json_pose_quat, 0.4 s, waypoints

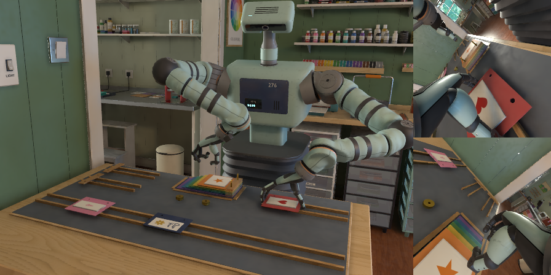R 378 -122 872, 0 -5 -100, 0 -100 5, 21, tips 13 16 90, 14 63 91, 5 36 62. L 424 157 798, 9 -3 -100, -1 100 -3, 81, tips 13 21 97, 18 -100 97, 4 -100 99. Base. Camera 1478 342 1267, -89 -37 -24, -39 92 2
{"right": {"position": [0.378, -0.122, 0.872], "rotation": [0.023, 1.000, 0.001, 0.000], "gripper": 0.021, "thumb": [0.013, 0.016, 0.090], "index": [0.014, 0.063, 0.091], "middle": [0.005, 0.036, 0.062]}, "left": {"position": [0.424, 0.157, 0.798], "rotation": [0.043, -0.005, 0.999, -0.014], "gripper": 0.081, "thumb": [0.013, 0.021, 0.097], "index": [0.018, -0.100, 0.097], "middle": [0.004, -0.100, 0.099]}, "base": [0.000, 0.000, 0.000]}

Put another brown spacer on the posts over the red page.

{"right": {"position": [0.376, -0.223, 0.872], "rotation": [0.025, 1.000, 0.000, -0.001], "thumb": [0.014, 0.016, 0.090], "middle": [0.004, 0.036, 0.062]}, "left": {"position": [0.424, 0.157, 0.808], "rotation": [0.044, -0.004, 0.999, -0.014], "thumb": [0.013, 0.020, 0.097], "index": [0.018, -0.098, 0.098], "middle": [0.004, -0.097, 0.100]}}
